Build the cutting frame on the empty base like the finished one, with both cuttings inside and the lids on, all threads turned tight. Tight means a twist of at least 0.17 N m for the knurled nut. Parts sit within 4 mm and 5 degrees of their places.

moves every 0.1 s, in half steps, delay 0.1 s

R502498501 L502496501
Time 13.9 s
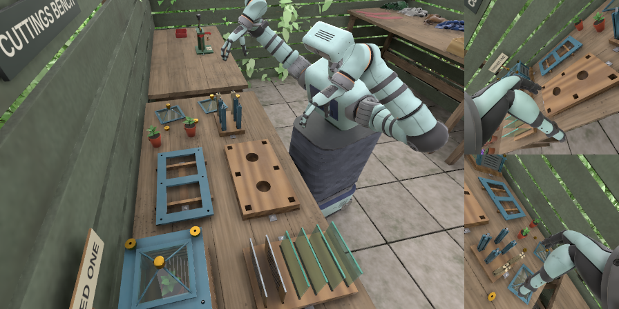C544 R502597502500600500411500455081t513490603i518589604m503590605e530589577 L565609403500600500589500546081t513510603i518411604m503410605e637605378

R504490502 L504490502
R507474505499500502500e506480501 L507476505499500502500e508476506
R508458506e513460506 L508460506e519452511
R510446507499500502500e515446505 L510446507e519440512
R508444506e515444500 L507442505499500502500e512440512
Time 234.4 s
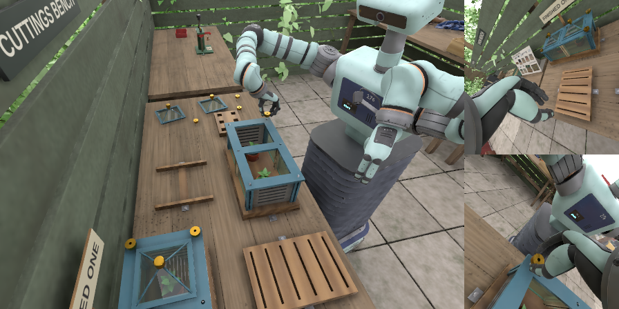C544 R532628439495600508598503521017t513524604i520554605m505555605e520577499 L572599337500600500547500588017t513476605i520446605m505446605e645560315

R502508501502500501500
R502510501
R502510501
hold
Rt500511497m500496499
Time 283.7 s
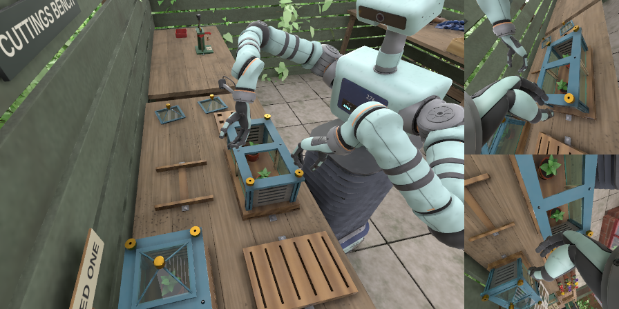C544 R496607379451537421540590518031t513518604i520561606m506561605e522568478 L548612356500600500585500447017t513476605i520446605m505446605e617612313

R510482533523408567500
R515484535525406568500
R522488536526408566500e501498542
R525492539527410564500e501500538
R525498543529410563500e504498541
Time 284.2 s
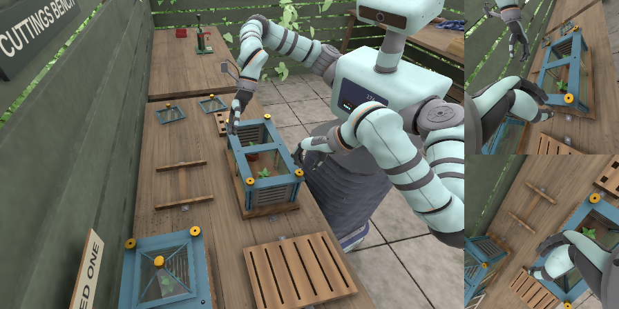C544 R502604388500542409461584539031t513518604i520561606m506561605e523566491 L548612356500600500585500448017t513476605i520446605m505446605e617612313

R528500547530412561500e507494540
R528504547531414559500e506500537
R527504549530416557500e506500535
R524508550532422553500e507500534
R522508549531428550500e508500532
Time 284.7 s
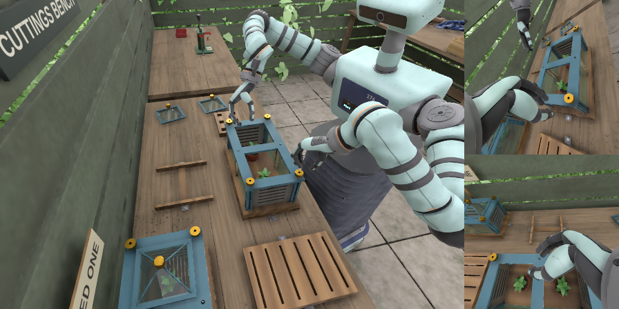C544 R510607402530575442407537499031t513518604i520561606m506561605e525565502 L548612356500600500585500447017t513476605i520446605m505446605e617612313

R519510547530432546500e508502532
R515508546530436541500e508500527
R512506542527442538500e509498526
R511504540524448535500e509500526
R509504534523454532500e505504518
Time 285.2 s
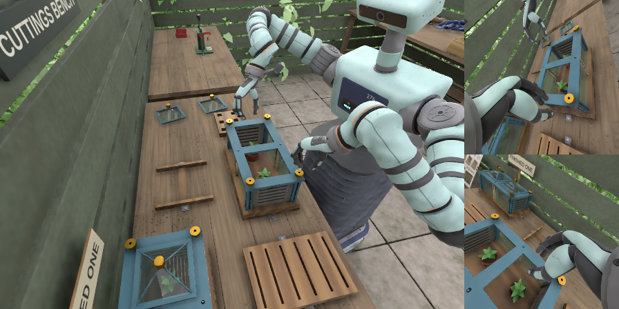C544 R513611415519596480414507450031t513518604i520561606m506561605e528564511 L548612356500600500585500447017t513476605i520446605m505446605e617612313

R507502529521460527500
R507502525516466522500
R504500521514474517500
R504500517510480513500
R504500511505488509500
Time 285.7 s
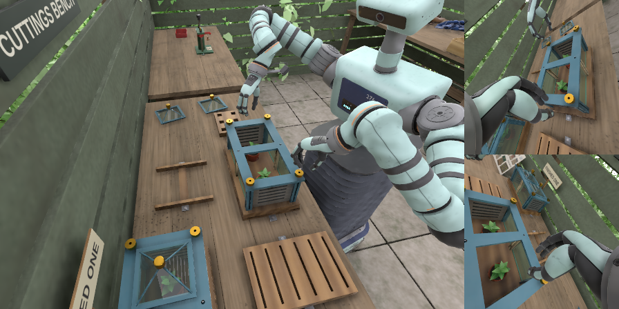C544 R514612422501600499432500426031t513518604i520561606m506561605e530564515 L548612356500600500585500447017t513476605i520446605m505446605e617612313

R502498505503494503500
R502496501502498501500
hold
hold
hold
hold
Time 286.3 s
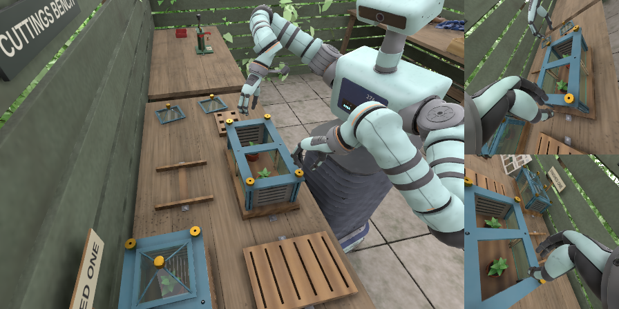C544 R514612423500600500433500425031t513518604i520561606m506561605e530564515 L548612356500600500585500447017t513476605i520446605m505446605e617612313

hold
R503498499
hold
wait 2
B499502496
B494510484
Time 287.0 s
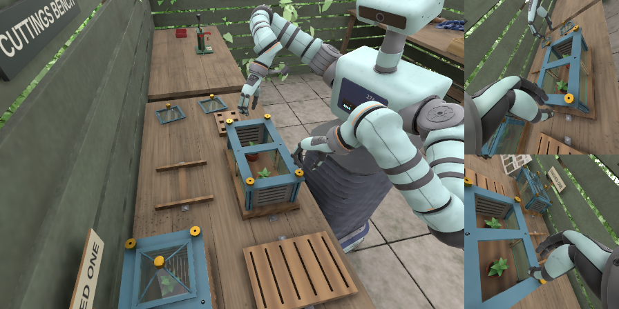C544 R514612423500600500433500426031t513518604i520561606m506561605e530564515 L548612356500600500585500447017t513476605i520446605m505446605e617612313

B488520467
B484529452
B482535443
B482536441
B484532448
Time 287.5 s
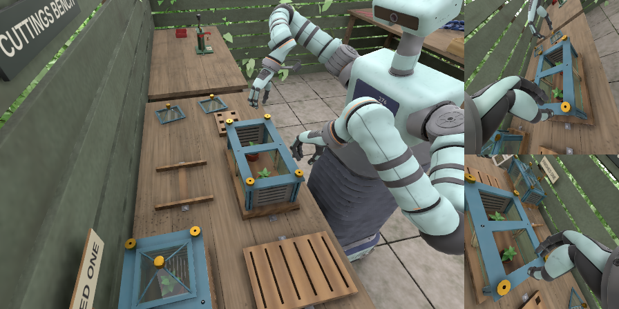C544 R529611435499600500420500441031t513518604i520561606m506561605e559564522 L549612363500600500573500431017t513476605i520446605m505446605e608612308

B487524461
B492513478
hold
hold
hold
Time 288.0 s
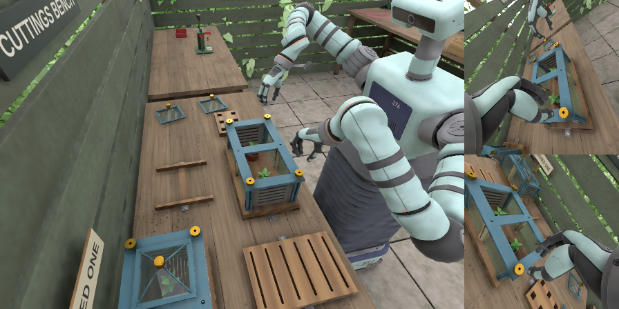C544 R532612439500600500416500445031t513518604i520561606m506561605e572564524 L548612366500600500569500427017t513476605i520446605m505446605e603612306

hold
hold
hold
hold
hold
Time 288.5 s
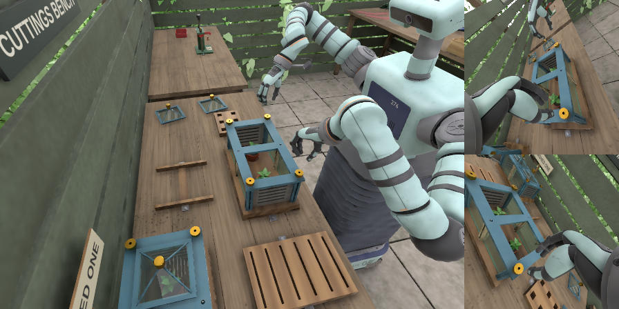C544 R533612439500600500416500445031t513518604i520561606m506561605e572564524 L548612365500600500569500427017t513476605i520446605m505446605e603612306

hold
hold
R506510501 L505510498
R508524501 L505526498
R506538502 L503538499
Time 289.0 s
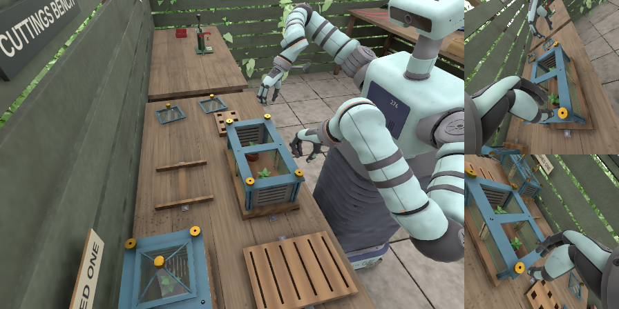C544 R533615439500600500416500445031t513518604i520561606m506561605e571565524 L549615365500600500569500427017t513476605i520446605m505446605e605614306

R502546501t500502500i500498500m500498500 L503544499t500502499i500497500m500498500
R502548501t500505499i500497499 L502546501t500505499i500495500m500495500
R502546501t500501500i500499500 L502546501t500505500
R502538501 L502538501
R504528502 L503528499
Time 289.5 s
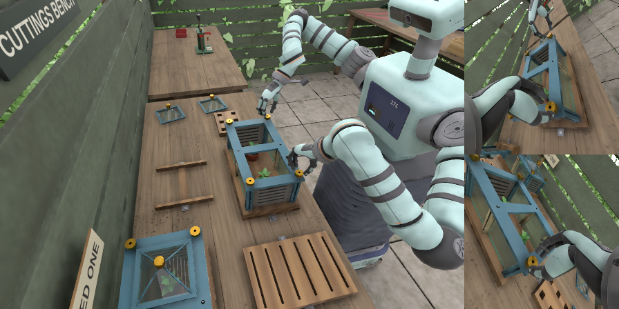C544 R533628439500600500416500445027t513520604i520559605m506559605e568570524 L548628365500600500569500427026t513480604i520441605m505441605e609622305

R504514502 L502514501
L504502502
hold
Rt500502500i500496500m500498500 Lt500496500i500501501m500502501
Rt500504500i500494500m500496500 Lt500493500i500503501m500504501
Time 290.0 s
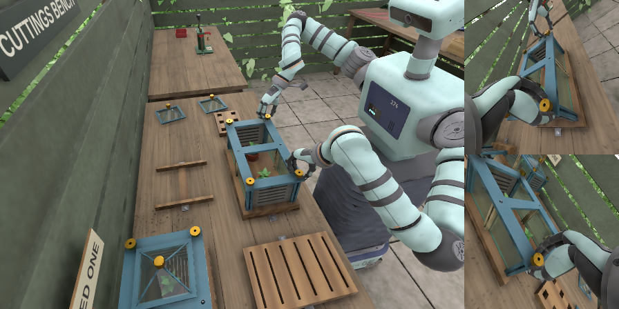C544 R533630439500600500416500445025t513520604i520558606m506558605e568571524 L549630365500600500569500427025t513479605i520441605m505442606e609623305

Rt500504500i500494500m500496500 Li500504500m500505500
Rt500504500i500495499m500496500 Lt500495500i500506500m500506500
Rt500499500i500498499 Lt500497499i500502499m500502499
Rt500504499i499496499m499499500 Lt500492498i500503499m500504498
Rt501509498i499495499m499498499 Lt501490497i500503499
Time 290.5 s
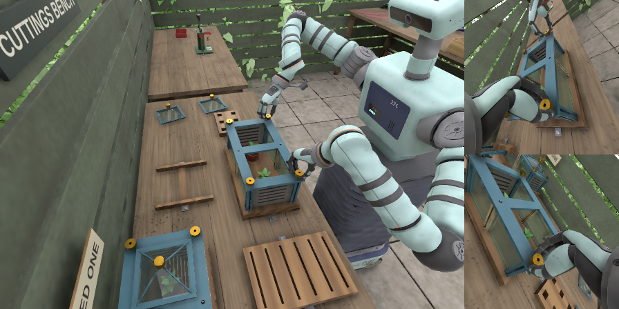C544 R533630439500600500416500445020t513522605i520554605m506554605e568571524 L549630365500600500569500427019t513476605i520445605m506444606e609623305

Rt501510498
Rt501510498i499493499m500497499 Lt501490497i499505499m500506498
Ri499493498m500496499
Ri499492498
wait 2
Rt500507498i499495498m500499499
hold
L501496498
hold
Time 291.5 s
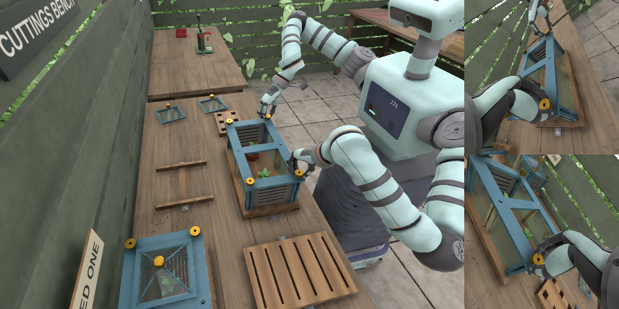C544 R533630439500600500416500445018t512524604i521554605m505554605e568571524 L548630365500600500569500427018t513475604i520445605m506445606e610623305

L503496499
hold
hold
R503498499500548500500 L502496501500548500500
R503498499501596498500 L502498501500596500500
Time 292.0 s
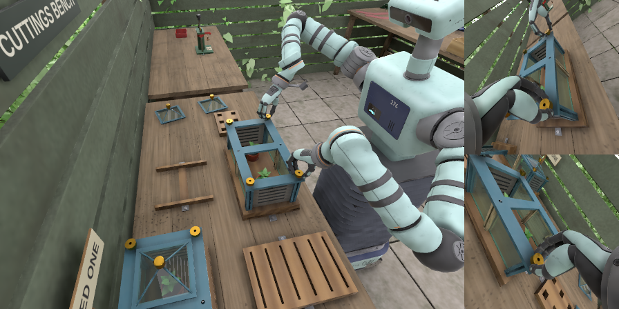C544 R533630439500600500409500458018t511524604i521554605m505554605e566570521 L549630365501600500557500418018t514475604i520445605m506445606e609622305

R502498496500610500500t503507498i499494499m500497499 L501498498500610500500e458462517
R502496496502612501500t503508498m500496499e463466395 L501496498500612500500
R502496501502614501500t503509498i498493499 L500496500499612502500
R502496501502614501500t503510498 L502496501501612503500
R503498499502614501500 L502496501500612500500
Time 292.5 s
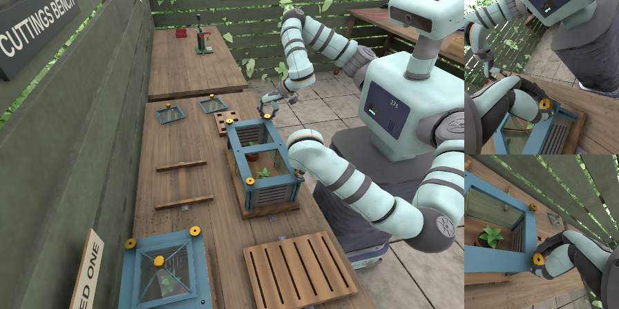C544 R533630439501600499419501559018t511523604i520553606m505554605e558563496 L548630365500600500455500411018t514475604i520445605m506445605e596607312

R502498501502612501500 L501496503499612502500
R504498502502612501500 L501496503501612503500t498490497
R504498502500612500500 L503496503499610502500
R502498501500612500500 L503496503499612502500
R502498501500612500500 L503496503500612500500
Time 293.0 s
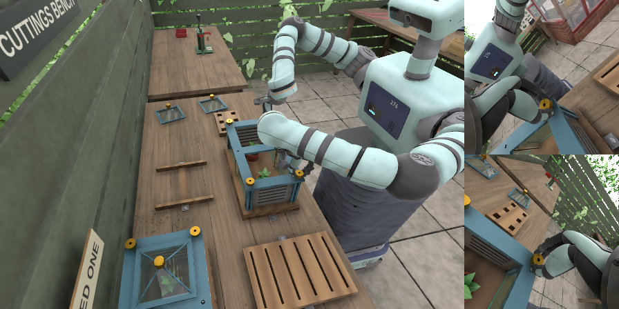C544 R533630438500600500525500597018t512524604i520554606m505554605e554568481 L548630365500600500400500507018t513475604i520445605m506445606e585581328

R501498503500610500500e489530495 L504496502500612500500
R501498503500610500500 L504496502499614502500
R504498502499610502500 L504496502499612502500
R504498502500610500500 L504496502500612500500
R501498503500610500500 L504496502500612500500
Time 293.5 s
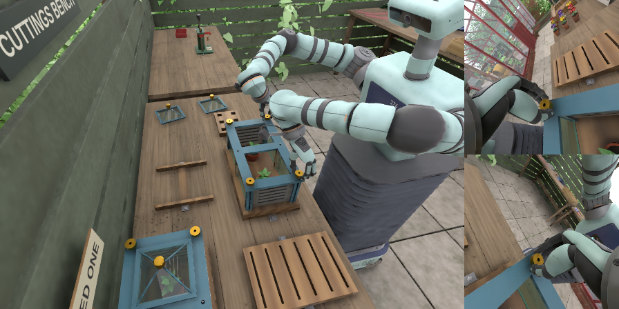C544 R533630439500600500594500535018t512524604i520554606m505554605e550581488 L548630365500600500449500586018t513475604i520445605m506445606e586565337

R502500501500612500500 L504496500500612500500
R504500502500612500500t504510498i499493498e508596571 L504496500500610500500
R504498502500612500500 L503496499500608500500
R502498501499612502500 L503496499500610500500
R502500501499612502500 L503496499500610500500
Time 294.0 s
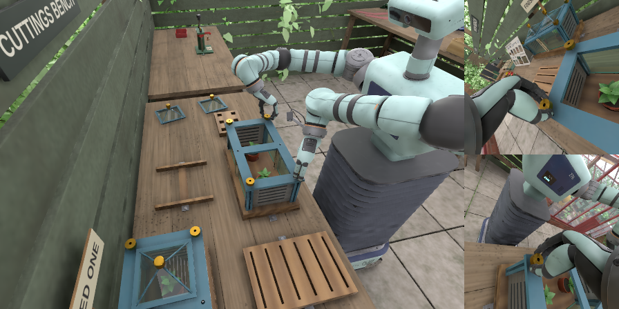C544 R532630439500600501576500435018t513524605i520554606m505554605e554605508 L548630365500600500552500585018t513475604i520445605m506445606e596559326

R504498502499612502500e537566560 L503496497500610500500
R504498500499612502500 L503498497503610499500
R503500499499612502500e533548538 L503498497503610499500
R503498499499604502500t502507498i499494498m500498499 L502496496502602501500t499493498i500503499m499504498e560546437
R503498499499566502500t501503500i500498500m500499500 L500496496502566501500t500498500i500501500m500501500
